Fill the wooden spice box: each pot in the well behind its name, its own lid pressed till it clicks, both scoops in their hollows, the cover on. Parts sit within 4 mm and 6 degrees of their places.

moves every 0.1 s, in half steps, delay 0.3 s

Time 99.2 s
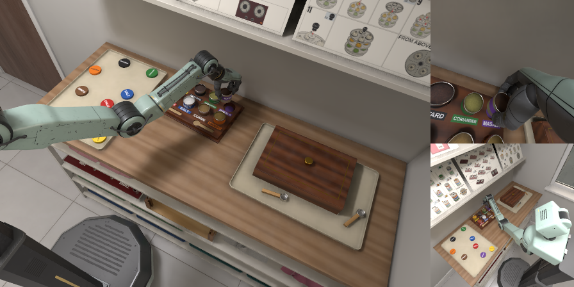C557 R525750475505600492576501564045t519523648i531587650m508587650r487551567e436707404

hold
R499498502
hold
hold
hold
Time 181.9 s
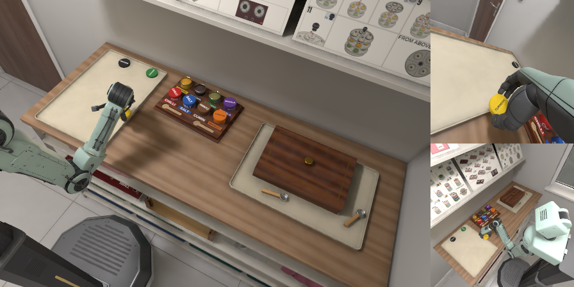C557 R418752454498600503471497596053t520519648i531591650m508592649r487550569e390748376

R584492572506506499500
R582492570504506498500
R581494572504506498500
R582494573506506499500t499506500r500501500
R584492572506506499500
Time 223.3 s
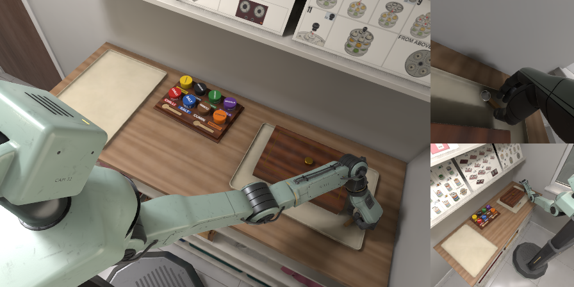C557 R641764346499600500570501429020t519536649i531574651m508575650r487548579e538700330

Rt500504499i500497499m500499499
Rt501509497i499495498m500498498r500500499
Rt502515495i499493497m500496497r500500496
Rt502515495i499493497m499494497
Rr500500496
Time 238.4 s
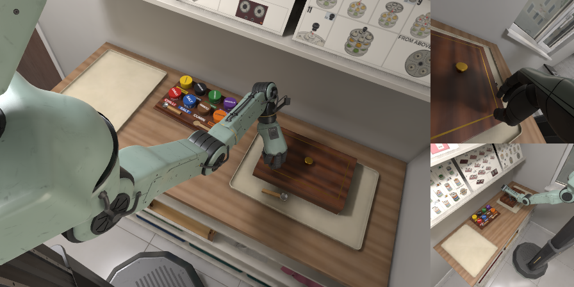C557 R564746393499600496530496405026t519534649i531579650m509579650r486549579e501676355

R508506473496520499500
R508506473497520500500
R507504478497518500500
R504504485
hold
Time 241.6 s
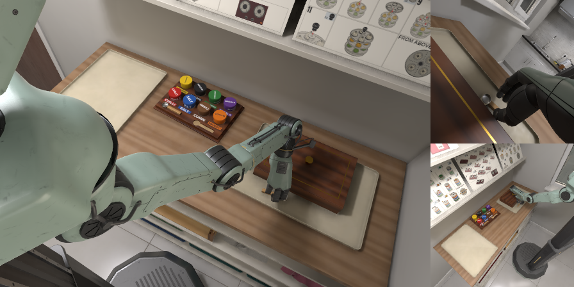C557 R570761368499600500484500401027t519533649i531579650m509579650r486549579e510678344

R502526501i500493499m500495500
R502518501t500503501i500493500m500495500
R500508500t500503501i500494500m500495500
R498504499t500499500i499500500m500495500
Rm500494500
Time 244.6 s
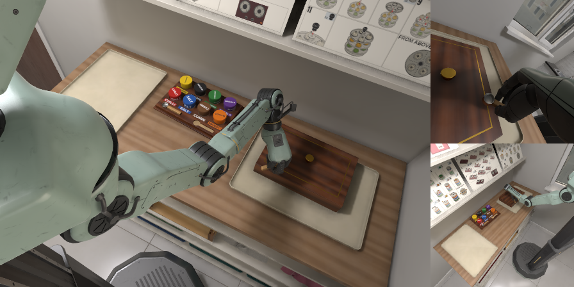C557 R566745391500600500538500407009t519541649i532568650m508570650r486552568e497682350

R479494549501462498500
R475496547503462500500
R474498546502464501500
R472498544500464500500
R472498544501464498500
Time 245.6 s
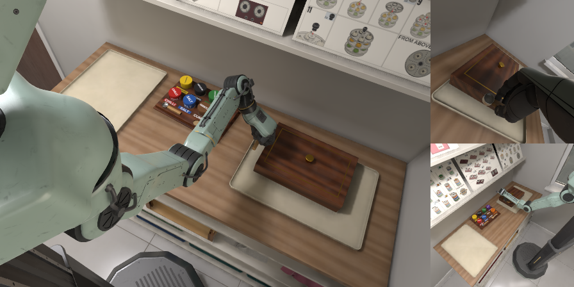C557 R552743417500600500589500455009t519541649i532568650m508570650r486552568e483688350

R460500534502464501500
R458500533502464501500
R458500533502464501500
R456502529500464500500
R455502528501462498500i497489496m500495498
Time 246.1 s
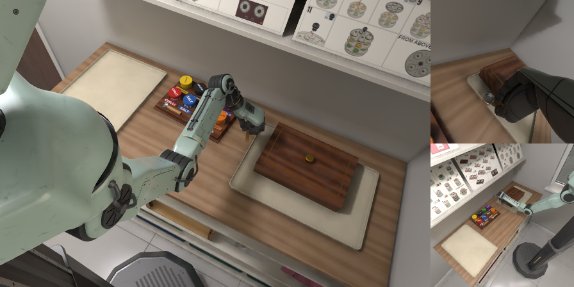C557 R541743428500600500599500489009t519541649i532568650m508570650r486552568e477692347

R453502527503462500500
R454504525502464501500
R454506522500464500500
R453506521502464501500
R451506520502464501500
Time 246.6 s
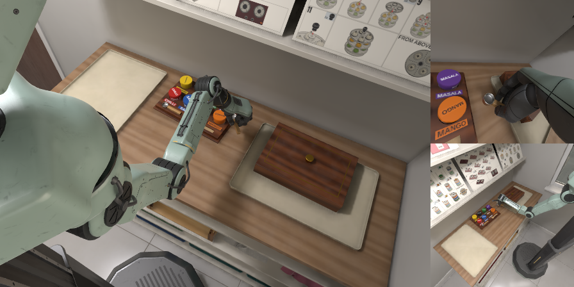C557 R529743436500600500597499525009t519540649i531568650m508570650r486552568e472696343

R451510517502462501500
R451512517502462501500
R452512515500464500500
R453516514500464500500
R452522513502464501500
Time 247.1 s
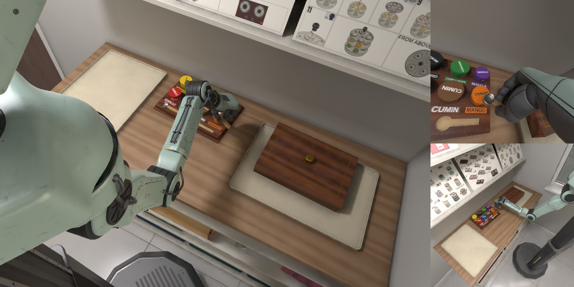C557 R515746442500600500582500558009t519540649i531567650m508570650r486552568e468699338

R451534510502466501500
R453544508502470501500
R468540505502482501500
R488532503500492500500
R497520500
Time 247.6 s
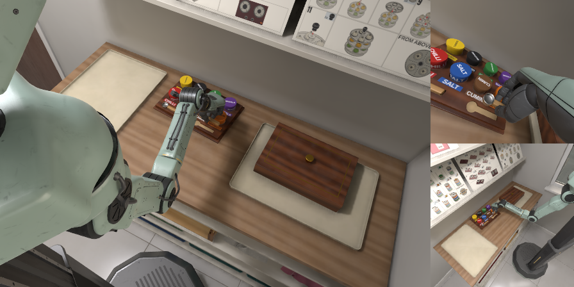C557 R503751445501600500560499580009t519540649i531567650m508570650r486552568e466701335

hold
hold
hold
hold
hold
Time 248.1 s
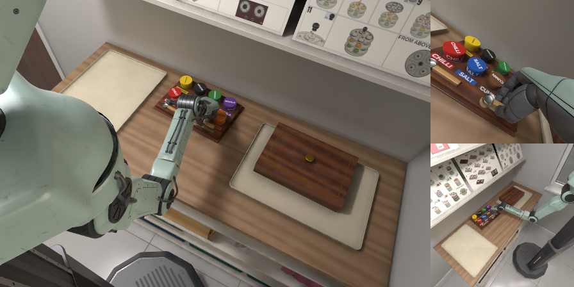C557 R498758446501600500552499585009t519540649i531567650m508570650r486552568e466701334

hold
hold
R500508500499510502500
R500518500499518502500
R500518500500514500500
R500516500
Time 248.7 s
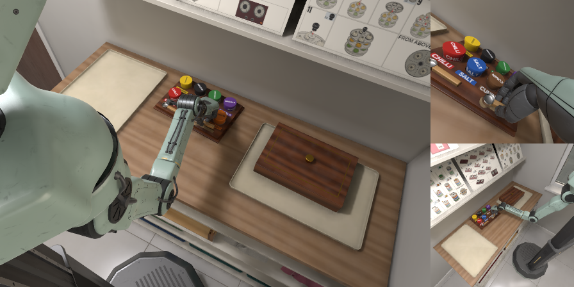C557 R498759446500600500553500585009t519540649i531567650m508570650r486552568e466701334

R500510500
R500506500t503510498i498493498m500497499
Rt501503499i499498499m500499499
Rt500499500i500501500m500501500
hold
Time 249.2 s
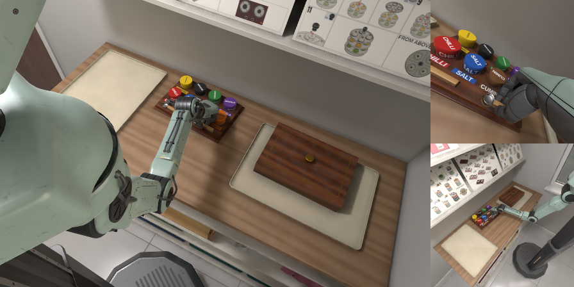C557 R498763446500600500560500580009t519540649i531567650m508570650r486552568e465701335

Ri500501500m500501500
Rt500499500i500501500m500501500
Rt500497500i500503500m500504500
Rt500496500i500504500m500504500
Rm500504500
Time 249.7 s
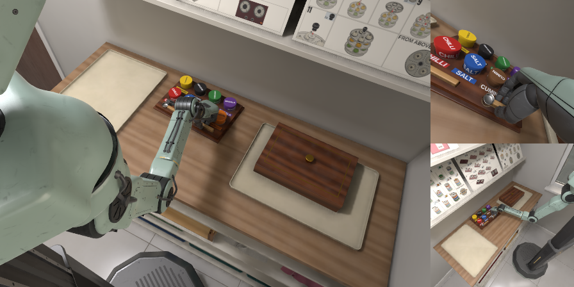C557 R498763446500600500560500580013t519538649i531569650m508571650r486552568e465701335

Rt501500500m500504501
Rt500502500
hold
hold
Ri500499500
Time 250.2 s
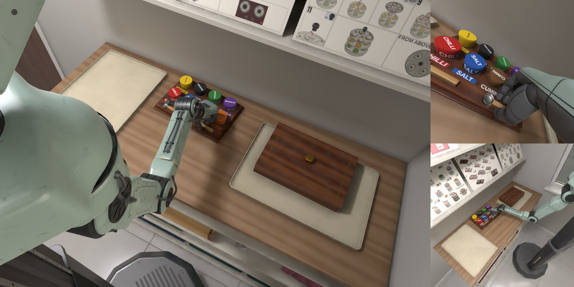C557 R498763446500600500560500580018t519536649i531573650m508574650r486552568e465701335

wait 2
R503486500
R507470498
R524456489
R547448479t500499500i500504500r500498504
R570454469t501496500i500507500m500503500r500499506
R588468460499498502500t501493500i500510500m500506500r500499506
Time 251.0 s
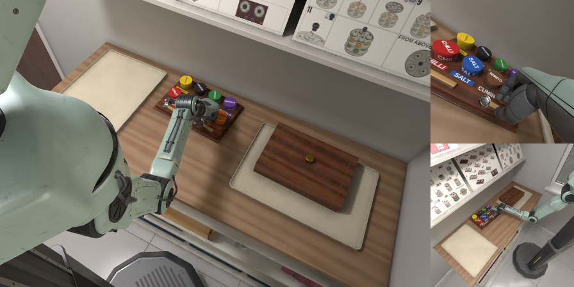C557 R501757445500600500560500580018t519537649i531572650m508576650r486552568e466701334

R597478455t501491500i500510500m500509500r500499507
R599484456t500490500i500510500m500509500
R599488456r500499504
R602490456500498500500m500503500
R600492454t500499500
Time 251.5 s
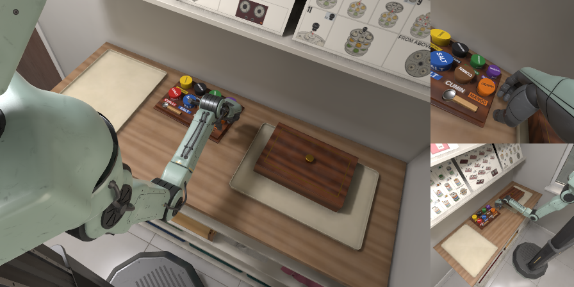C557 R525748434499600500559500581039t520527649i531586650m508585650r486549577e473701330

R603494454r500500501
R603494454
R600494454
R600492454
R600492454
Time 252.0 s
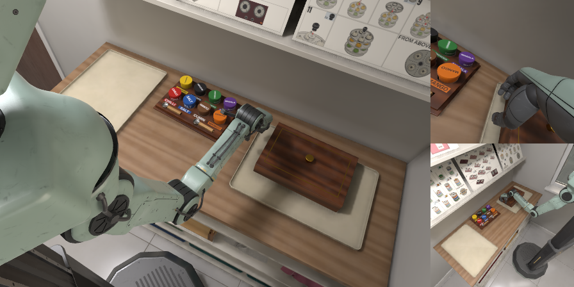C557 R553746421499600500558501581046t519524649i531589650m508588650r486549580e485699329

R602492456
R602494456500498497500
R600494454
R597494455
R588492460
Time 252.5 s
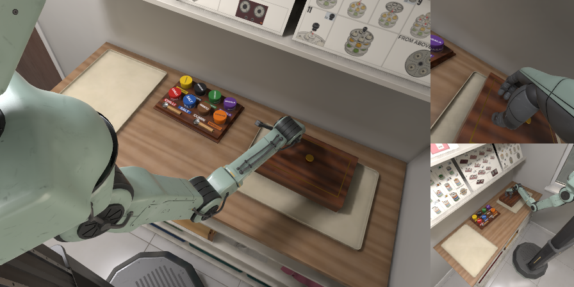C557 R581744409499600500558501582046t519524649i531589650m508588650r486549580e501692329

R572496468500500500500
R545504479
R519510492
R504508498
hold
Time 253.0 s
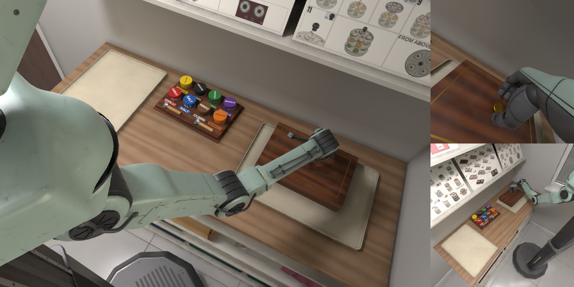C557 R603744399498600500557501582046t519524649i531589650m508588650r486549580e516683329

hold
hold
hold
hold
R500500503
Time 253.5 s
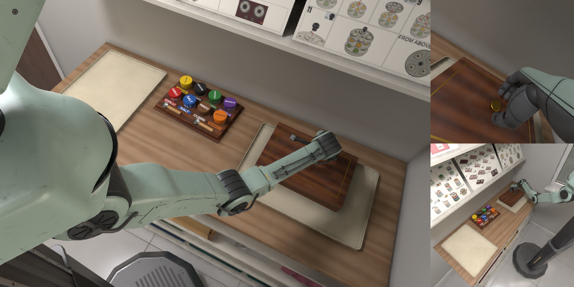C557 R603745399499600500557501582046t519524649i531589650m508588650r486549580e516682329

hold
R499500502
hold
hold
hold
hold
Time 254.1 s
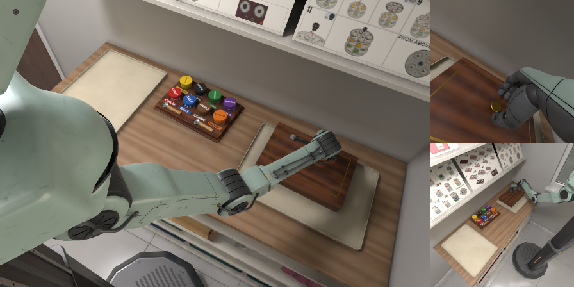C557 R603745399499600500557501582046t519524649i531589650m508588650r486549580e516682329

hold
R501500498
hold
R501500498
R501500498
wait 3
R497506498
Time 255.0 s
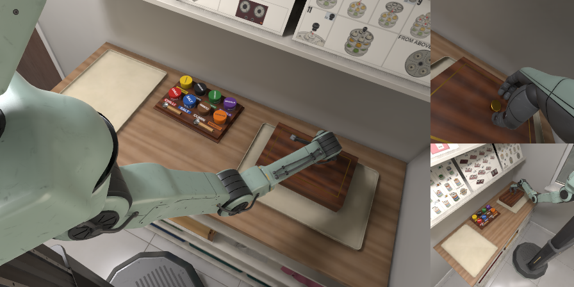C557 R604745399499600500557501582046t519524649i531589650m508588650r486549580e516682329

R495514496
R497526498
R500532500501500498500t500502500i500497500m500498500
R500526500t500506500i500494500m500494500
R500516500i500494500
R500506500t500505500i500494500m500494500
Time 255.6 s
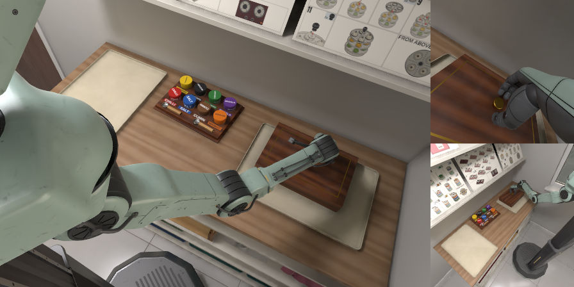C557 R603749398499600500557501582046t519524649i531589650m508588650r486549580e516683328

Rt500504500i500494500m500494500
Rt500505500i500494500m500494500
Rt500505500i500499500m500494500
Rt500505499i500500499m500499499
R498500499t500505499
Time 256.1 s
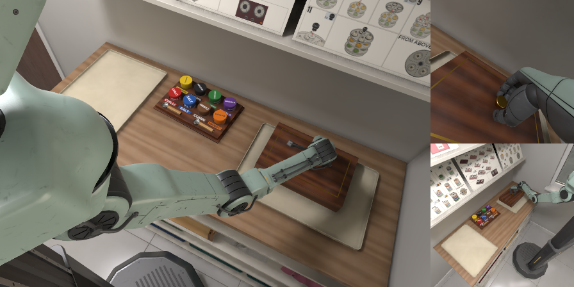C557 R603752398500600500557500582028t519532649i531580651m508578650r486549580e516683328

Rt500504500
Rt500504499i499495499m500495499r500500499
Rt501515496i498489498m499489497r500500497
Rt503526491i498484496m499484494r500500496
R499498502t503528489i498484495m499485493
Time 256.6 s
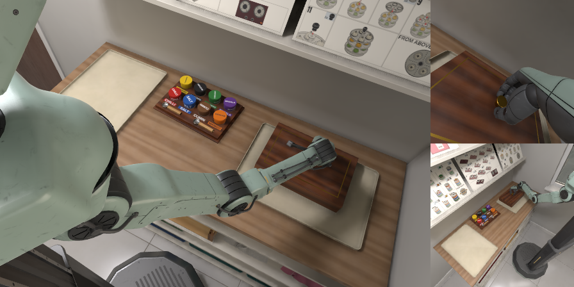C557 R603752398500600500557500582023t520537649i531580650m508578650r486549580e516683328

R500498500t503529489i498484495m499485494r500500497
R499498502i498484495r500500497
Rm500486494r500500497
Rr500501497
hold
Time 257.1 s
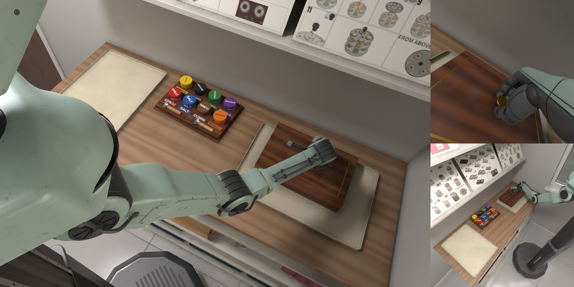C557 R603753398499600500557500582017t519539648i531577650m507573650r486549574e516683328

R500492500r500501497
R500484500
R498464503r500501497
R488442508
R469430519
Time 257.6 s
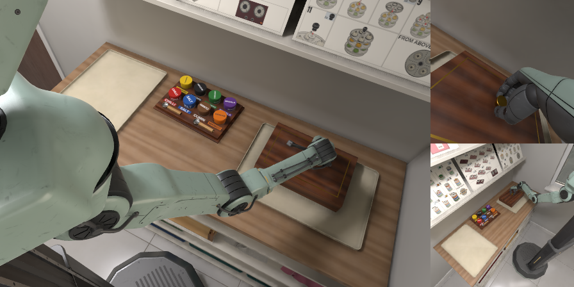C557 R603752399499600500557500582017t520539648i532577650m508573650r486550570e516683328

R443438536
R422452553
R411468560499502502500
R410478561
R407486562
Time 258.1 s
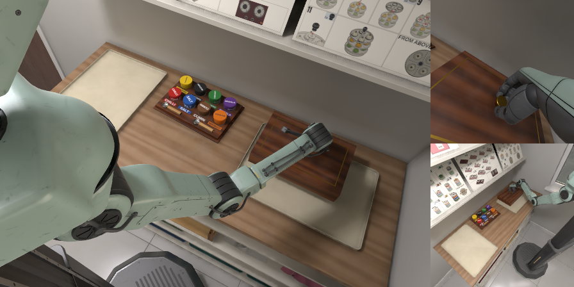C557 R591738406500600500557500582017t520539648i532577650m508573650r486551568e507688330

R407488562500500500500
R407492562
R407494562500502500500
R407494562
R410494561
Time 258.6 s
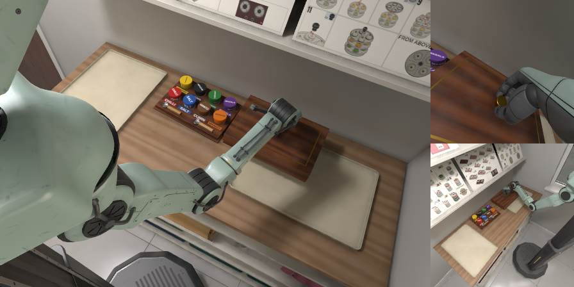C557 R566735424500600500559500581017t520539648i532577650m508573650r486551568e494693335

R409496560502500501500
R407494562
R407494562
R407494562
R407494562502502501500
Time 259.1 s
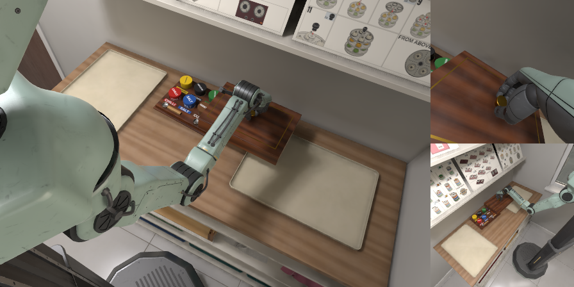C557 R540735441500600500560500580017t520539648i532577650m508573650r486551568e483694341

R409492560
R409494560
R411494560500502500500
R411492560
R419492553
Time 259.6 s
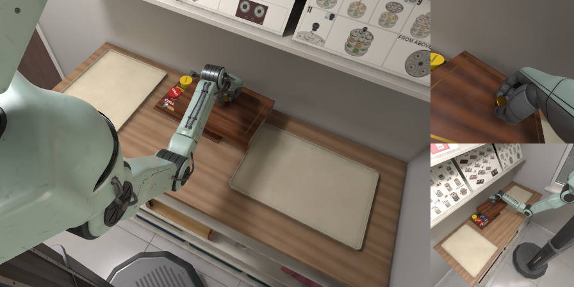C557 R515735459499600500560500580017t520539648i532577650m508573650r486551568e474691351

R432494543
R451492533
R469494519
R485494509
R494494501
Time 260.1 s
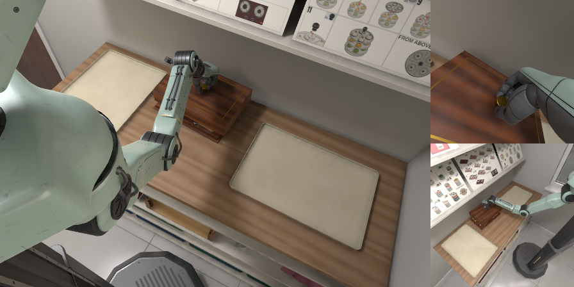C557 R494735473500600500561501579017t520539648i532577650m508573650r486551568e466684361

hold
hold
hold
hold
hold
hold
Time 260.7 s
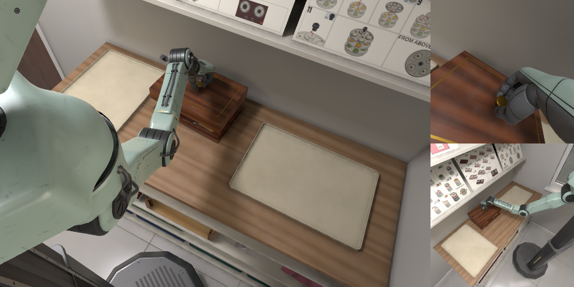C557 R492735474499600500561500579017t520539648i532577650m508573650r486551568e466683362

hold
hold
R498492499
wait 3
R500504503498502499500
R501516508
R501534508496502499500
R500548503494502501500
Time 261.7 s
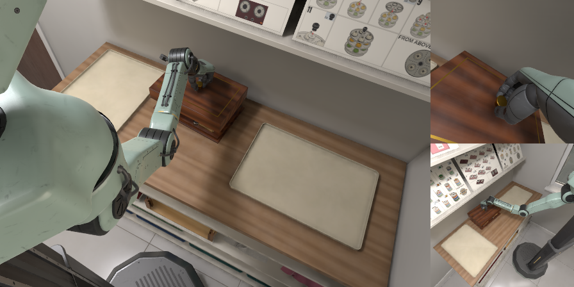C557 R492735474500600499562501579017t520539648i532577650m508573650r486551568e465683363

R500542497497502500500
R501524496
R501508493
R503500487
R502498488503500500500
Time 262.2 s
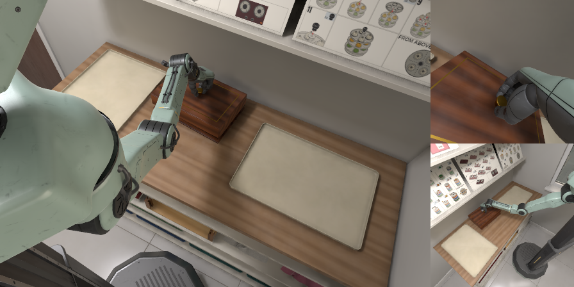C557 R493746475500600496563503578017t520539648i532577650m508573650r486551568e466680366

R501502493504500501500
R499504494506500499500
R499504494506500499500
R500500497
hold
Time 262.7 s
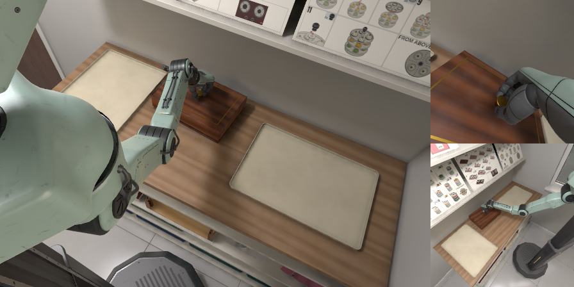C557 R493749473500600499563501578017t520539648i532577650m508573650r486551568e465683362

hold
hold
R500498500
R499502502
R499504502
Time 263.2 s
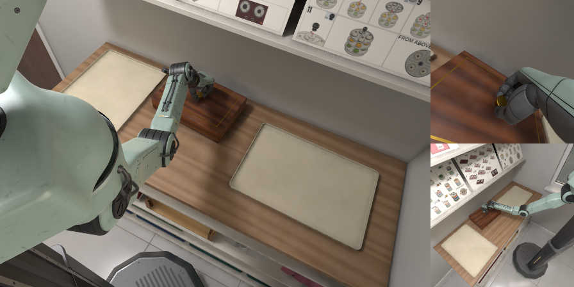C557 R493750473500600500563500578017t520539648i532577650m508573650r486551568e465684362

R500508500t502522492i497488496m499490495r500501500
Rt501508498i499496499m500497499
R498502499t501500500i500501500m501500500r500499500
R500502497t500499500m500501500r500499500
Rt500499500i500501500m500501500
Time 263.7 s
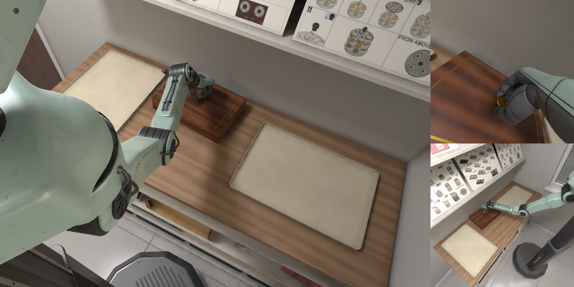C557 R493751474500600500563500578018t519539648i531577650m508573650r486552568e466683363

R498502499t500499500m500501500
Rt500497500i500503500m500503500
Rt500491500i500507500m500510500r500499503
Rt500486500i499512500m500515499r500499506
Rt500485500i499513500m501515499r500499506
Rt500489500i499510500m500507500r500499507
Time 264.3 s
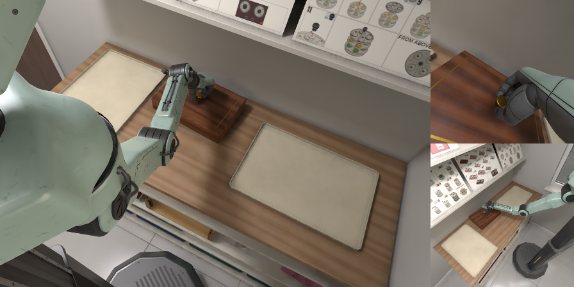C557 R493751474500600500563500578023t520536648i532580650m508576650r486550568e465683362

Rt500493501m500499501r500499506
Rt500501501i500498501m500497501
Rt500505500i500496500m500497500r500500502
R501502498i500495500
Rt500501500i500499500
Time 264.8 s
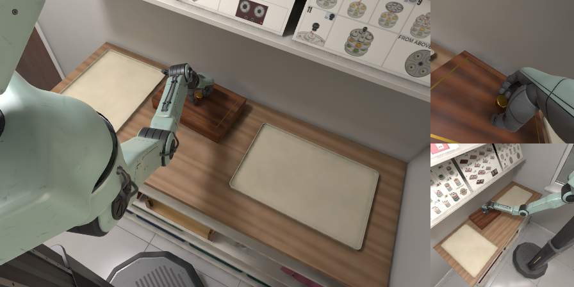C557 R493751474500600501563500578054t520519648i530595650m508590650r486548578e465683362

Rt500509499i500496500m500496499r500500499
Rt501518497i499492499m500491498r500500496
R500500500t502524495i499488498m500489497
R500492500t499494501i500499500m500504501r500500502
R500476500t499486502i501504501
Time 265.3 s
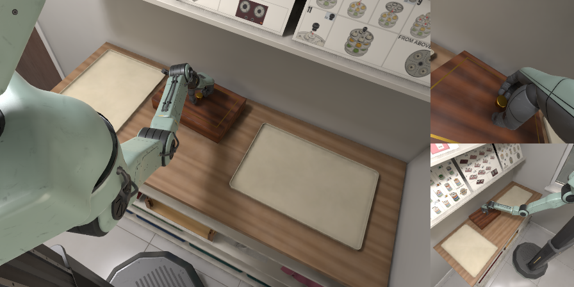C557 R493751473500600501563500578036t520531648i530588650m508583649r486548578e465683362

R499456494t499484502i501505501m500509502
R498446483t500495501m500502501
R493444467t500496500i500504500m500503500
R489444450t500495500i500506500m500506500
R485446439t500491500i500509500m500509500
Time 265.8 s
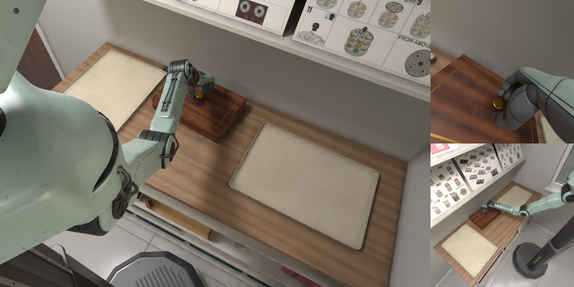C557 R493743472500600501563499578046t519523648i531588650m508588650r486548580e465685360

R484444434t500490500i500510500m500510500
R487446433
R489452437
R492462453
R494476469
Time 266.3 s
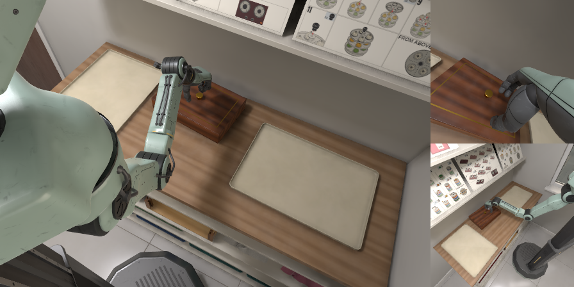C557 R489727456500600502563499578068t519513648i531600650m508600650r486548580e463695346

R497488485
hold
R500500500497500500500
hold
hold
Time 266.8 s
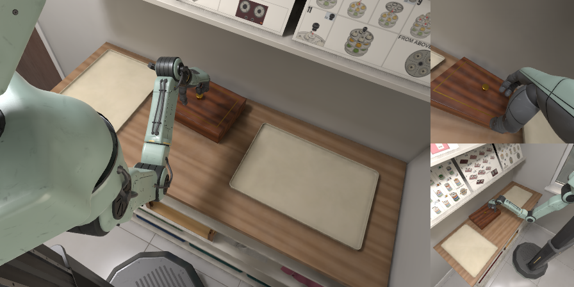C557 R487721448500600501563499578070t519512648i531601650m508600650r486548580e462697342

hold
hold
R502502501
hold
hold
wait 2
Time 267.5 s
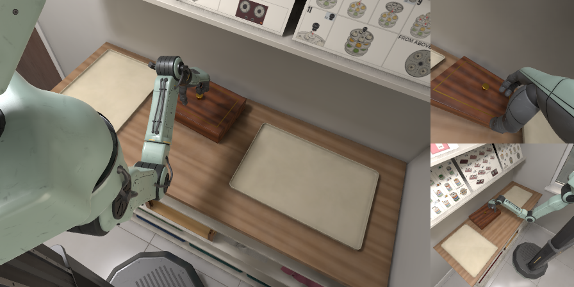C557 R487722448500600500563500578070t519512648i531601650m508600650r486548580e462697343

hold
hold
hold
hold
hold
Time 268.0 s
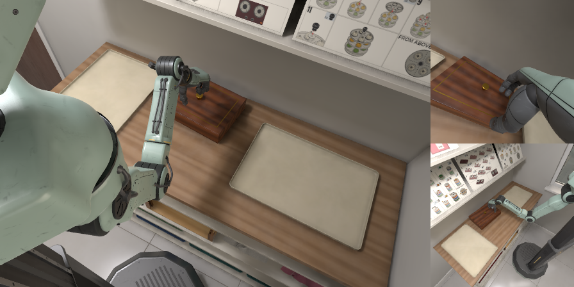C557 R487722448500600500563500578070t519512648i531601650m508600650r486548580e462697343

hold
hold
hold
hold
hold
